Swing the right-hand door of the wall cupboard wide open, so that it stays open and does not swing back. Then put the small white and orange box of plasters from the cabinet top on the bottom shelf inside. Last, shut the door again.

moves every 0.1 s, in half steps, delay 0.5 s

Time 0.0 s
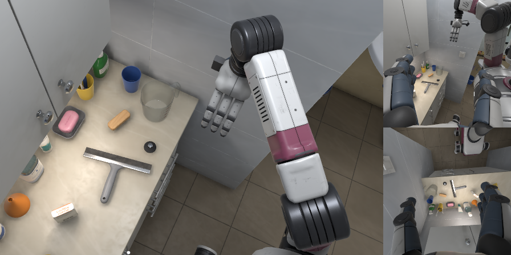C566 R550694353500600500460500409126t500425645i523574647m500574647r477574647e577660282 L520691225509507599600500491126t500576645i523426647m500426647r477426647e522733102

hold
Ri500503499r500503499
Ri500511495r500511495
Ri500520489r500520489
Ri500519489r500519489
Ri500516489r500516489
Ri500511491r500511491
Ri500507494r500507494
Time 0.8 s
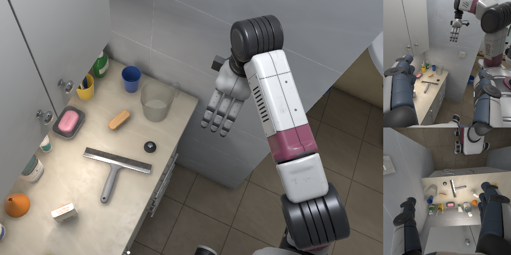C566 R550694353500600500460500409126t500425645i523580644m500574647r477580644e577660282 L520691225509507599600500491126t500576645i523426647m500426647r477426647e522733102

hold
Rt500501500m500499500
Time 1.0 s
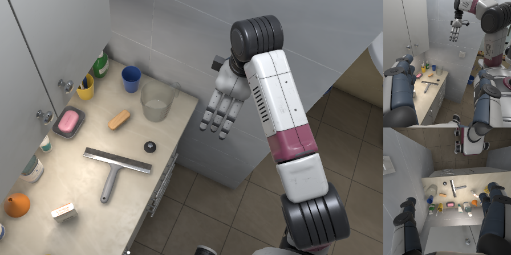C566 R550694353500600500460500409126t500425645i523593636m500574647r477593636e577660282 L520691225509507599600500491126t500576645i523426647m500426647r477426647e522733102

R493504509496502504500t500509500m500491500
R484508522491504507500t500512500m500488500
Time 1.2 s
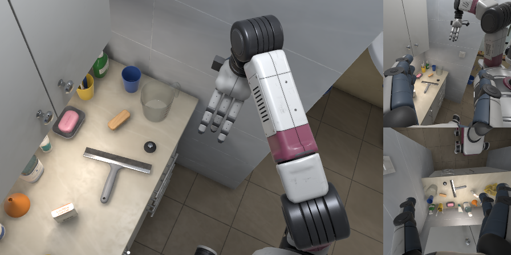C566 R550694353500600500460500409126t500424645i523600631m500574647r477600631e577660282 L520691225509507599600500491126t500576645i523426647m500426647r477426647e522733102

R470516539485506512500t500511500m500489500
R461524550480508520500t500509499m500490499
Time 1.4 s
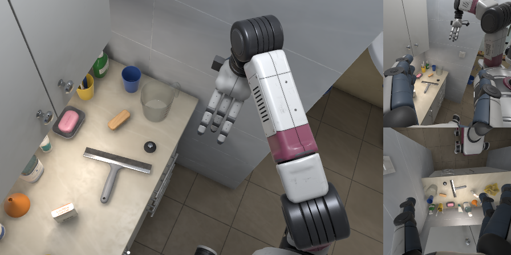C566 R550694353500600500460500409126t500425645i523602629m500573647r477602629e577660282 L520691225509507599600500491126t500576645i523426647m500426647r477426647e522733102

R455528548477512526500t500507499m500489499
R452526539479514528500t500506500m500489500e499508564
R451524529481516528500t500507500m500488500
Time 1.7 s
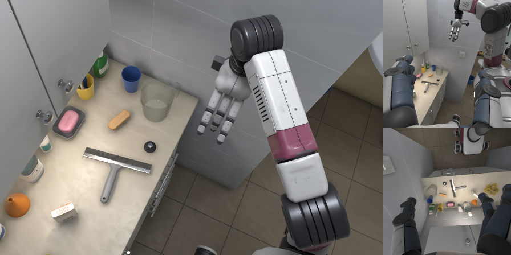C566 R548695355498600497458496409115t500432646i523602629m500565647r477602629e577660286 L520691225509507599600500491126t500576645i523426647m500426647r477426647e522733102

R452522521483518528500t500507500m500487500
R454522515483518528500t500508500m500488500
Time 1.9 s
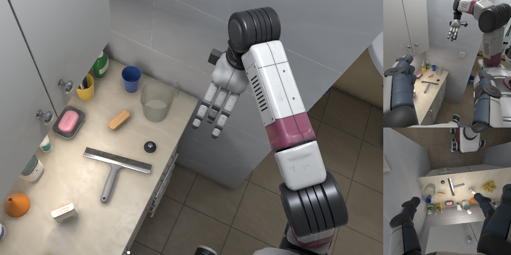C566 R544697359491599490456487411104t500438645i523602629m500559647r477602629e577660294 L520691225509507599600500491126t500576645i523426647m500426647r477426647e522733102

R455520511483518528500t500509500m500495500
R453518507483518528500t500509500m500495500
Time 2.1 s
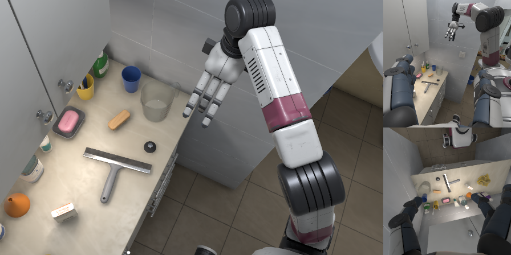C566 R539700364481597482454475415093t500441645i523602629m500552646r477602629e577661301 L520691225509507599600500491126t500576645i523426647m500426647r477426647e522733102

R453518503483520528500t500509500e503500506
R454516501485520529500t500509500e502500500
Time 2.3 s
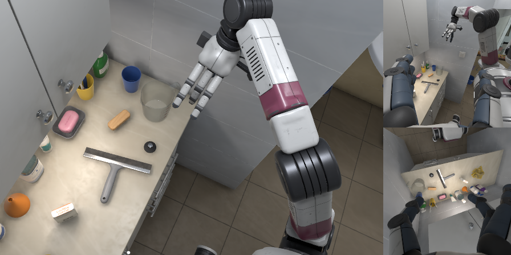C566 R534702365473594478452467419085t500444645i523602629m500546647r477602629e578662306 L520691225509507599600500491126t500576645i523426647m500426647r477426647e522733102

R454516501485520529500t500509500m500498500e504498500
R454516499485520529500t500502499i500500501m500492499r500500501
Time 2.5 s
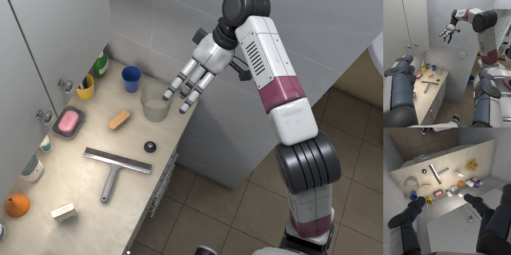C566 R528704367460588474450455426072t500449645i523602629m500539647r477602629e579662308 L520691225509507599600500491126t500576645i523426647m500426647r477426647e522733102

R454516499485520527500t500510498i500497503m500480496r500496503
R452516499483520526500t500503500i500500501m500497500r500500501
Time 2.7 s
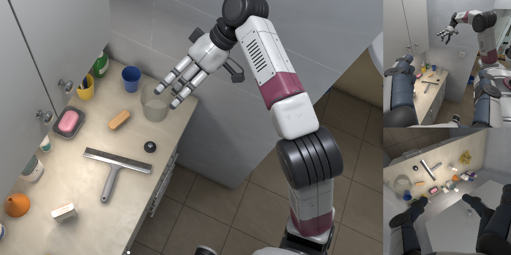C566 R524706367452583472450447431067t500453645i523602629m500537647r477602629e579662309 L520691225509507599600500491126t500576645i523426647m500426647r477426647e522733102

R450514499483520528500i500501499m500507501r500501499
R452514501485520529500e500502504
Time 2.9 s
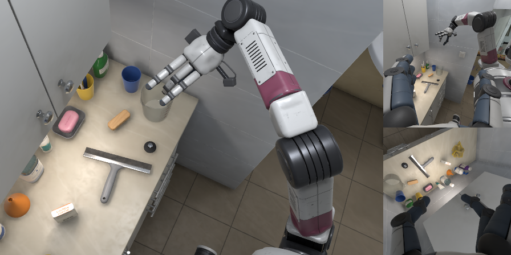C566 R519707367442576471451439438060t500458645i523602629m500536647r477602629e579662309 L520691225509507599600500491126t500576645i523426647m500426647r477426647e522733102

R452514499485520527500
R450516499483520526500i500503497
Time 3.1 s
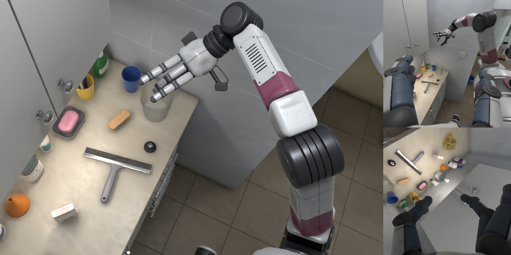C566 R513709367432568471453430445053t500460645i523602629m500531646r477602629e580662310 L520691225509507599600500491126t500576645i523426647m500426647r477426647e522733102

R450516501483520526500
R450516501483520526500
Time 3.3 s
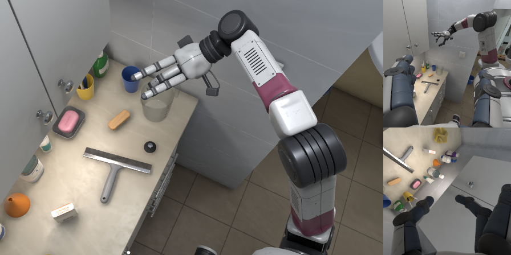C566 R508710367424559472457423454044t500464645i523602630m500526645r477601630e581662311 L520691225509507599600500491126t500576645i523426647m500426647r477426647e522733102

R450516501483522526500e491508511
R448516501483522526500e485510512
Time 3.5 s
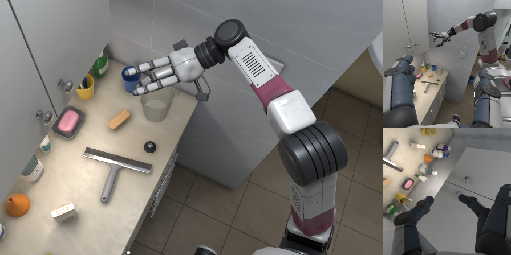C566 R501712367415547476463415463053t500463645i523600631m500534646r477602629e580662311 L520691225509507599600500491126t500576645i523426647m500426647r477426647e522733102

R448516501483520526500
R450516501483520526500
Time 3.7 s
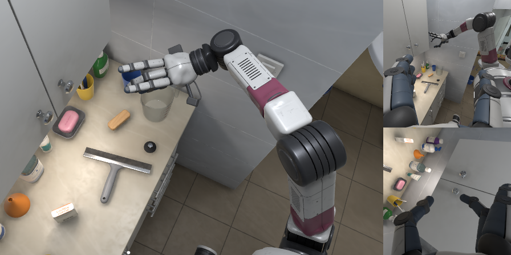C566 R497713367411540478468410469053t500463645i523600631m500534646r477602629e580662312 L520691225509507599600500491126t500576645i523426647m500426647r477426647e522733102

R452516501483520524500
R458512500486518521500
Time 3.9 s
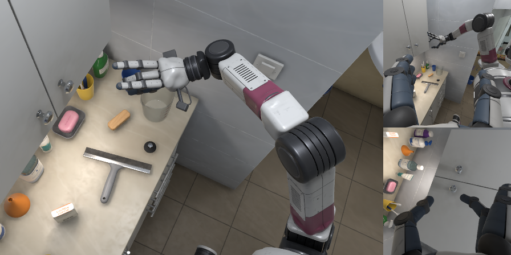C566 R492714367406530483474406477053t500463645i523600631m500534646r477602629e579663314 L520691225509507599600500491126t500576645i523426647m500426647r477426647e522733102

R468508499490512515500
R482506500495508510500
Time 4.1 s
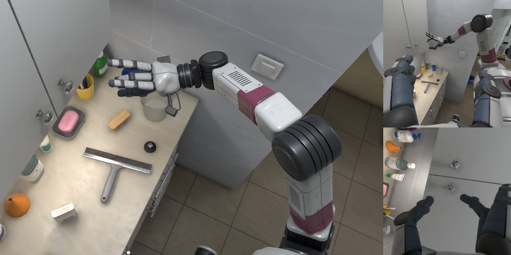C566 R484716367402517490484402487053t500463645i523600631m500534646r477602629e578665316 L520691225509507599600500491126t500576645i523426647m500426647r477426647e522733102

hold
hold
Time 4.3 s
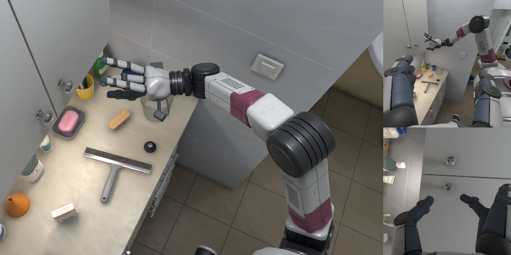C566 R479718368400508497492400494053t500463645i523600631m500534646r477602629e575666318 L520691225509507599600500491126t500576645i523426647m500426647r477426647e522733102

R500500500
hold
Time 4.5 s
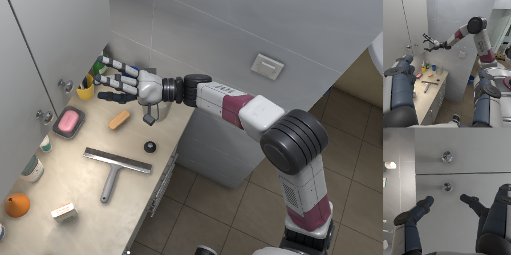C566 R476718368400503501497400498053t500463645i523600631m500534646r477602629e573668318 L520691225509507599600500491126t500576645i523426647m500426647r477426647e522733102

hold
hold
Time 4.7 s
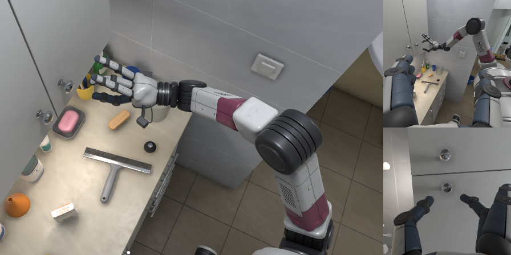C566 R475719368400500503500400500053t500463645i523600631m500534646r477602629e572668319 L520691225509507599600500491126t500576645i523426647m500426647r477426647e522733102

R482500500t500504500i500502498m500497500
R464500502t500507499m500491499r500499501
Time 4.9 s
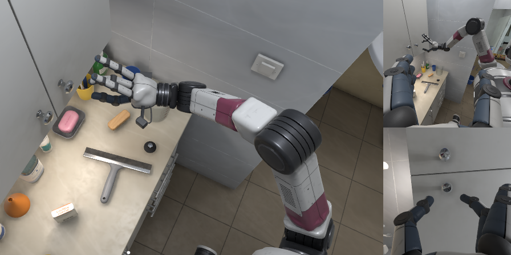C566 R475719368400500503500400499053t500463645i523600631m500534646r477602629e572668319 L520691225509507599600500491126t500576645i523426647m500426647r477426647e522733102

R447502503t500503500m500497500r500501500
R443502502t500507499i500502498m500490499r500499501
R450502501t500500501i500504496m500502501r500500499
R462500502t500499500i500504496
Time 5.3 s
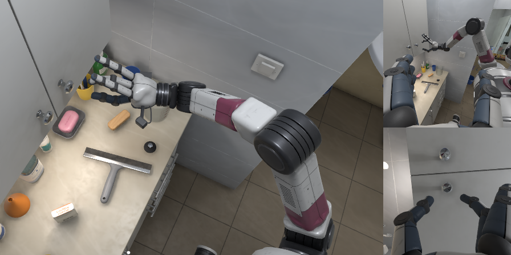C566 R474719368400500503500400499053t500463645i523600631m500534646r477602629e571669319 L520691225509507599600500491126t500576645i523426647m500426647r477426647e522733102

R478500500i500503498r500503498
Rr500502498
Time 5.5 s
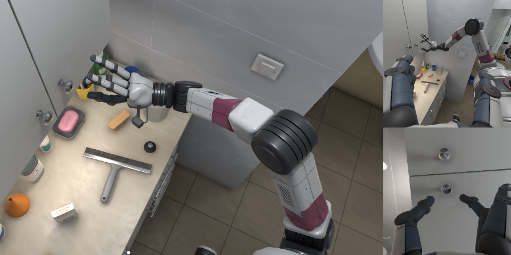C566 R470719368400500503500400500045t500467645i523600632m500530646r477602629e568671319 L520691225509507599600500491126t500576645i523426647m500426647r477426647e522733102

R500500500i500503497r500503497
hold
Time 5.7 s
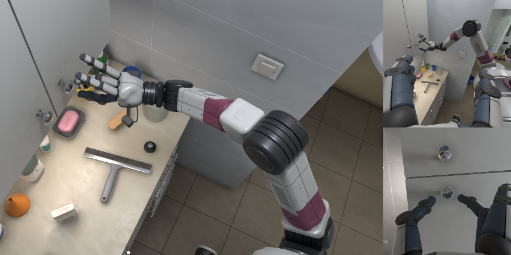C566 R464719368400501503499400500039t500469645i523599632m500526646r477601630e565673319 L520691225509507599600500491126t500576645i523426647m500426647r477426647e522733102

hold
Rt500508500m500491500
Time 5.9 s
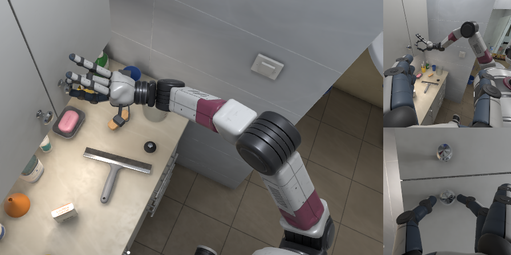C566 R460719368400500503500400500044t500468645i523600632m500530647r477600632e563674319 L520691225509507599600500491126t500576645i523426647m500426647r477426647e522733102

Rt500512500m500488500
Rt500512500m500489500
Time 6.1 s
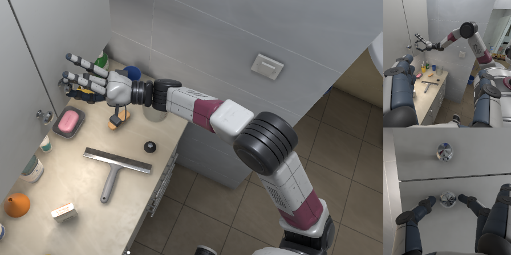C566 R459719368400500503500400499045t500467645i523601630m500531647r477601630e563674319 L520691225509507599600500491126t500576645i523426647m500426647r477426647e522733102

Rt500505499i500499501m500491497r500499501
Rt500511496i500495505m500479491r500495504
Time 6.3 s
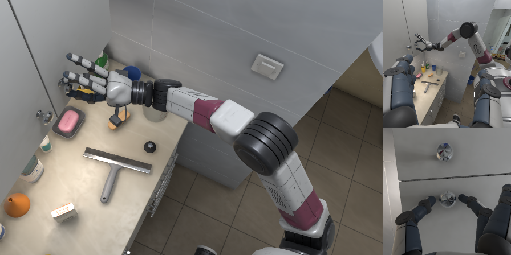C566 R459719368400500503500400499046t500467645i523602629m500531647r477602629e563674319 L520691225509507599600500491126t500576645i523426647m500426647r477426647e522733102

Rt500519491i500494505m500467483r500494505
R510500497498498500500t500521491i500494505m500466483r500494505
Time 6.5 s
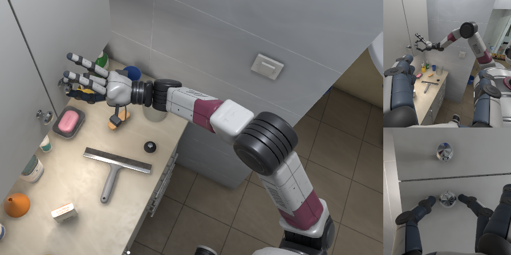C566 R459719368400500503500400499034t500473645i523603629m500525647r477602629e563674319 L520691225509507599600500491126t500576645i523426647m500426647r477426647e522733102

R529500493498494500500t500524490i500494505m500463481r500494505
R549500489500490500500i500494505r500493505
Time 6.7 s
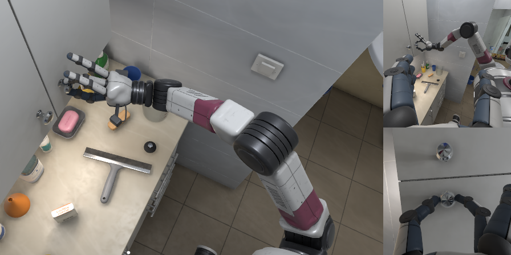C566 R460719368400500503500400499030t500476645i523603629m500524648r477602629e563674319 L520691225509507599600500491126t500576645i523426647m500426647r477426647e522733102

R566500487500488500500i500493505m500462481r500493505
R579500490500486500500r500493504
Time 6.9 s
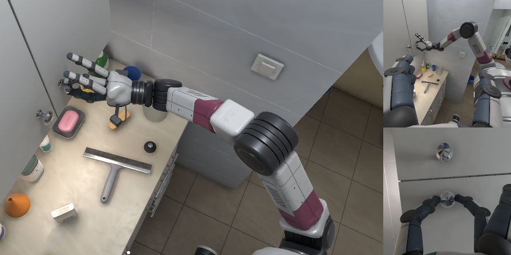C566 R459719368400500503500400499028t500477645i523600631m500522646r477600631e563674319 L520691225509507599600500491126t500576645i523426647m500426647r477426647e522733102

R589500495500484500500r500493504e551480515
R596500502500484500500i500497502r500493504e552482518
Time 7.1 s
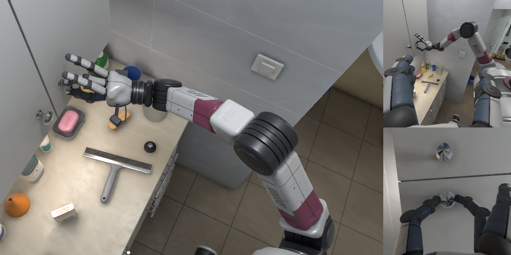C566 R461719368400500501500400500027t500477644i523596635m500522646r477596635e565673320 L519692225509507599600500491126t500576645i523426647m500426647r477426647e522733102

R600500508500486500500i500497502r500493504
R599500516498488500500
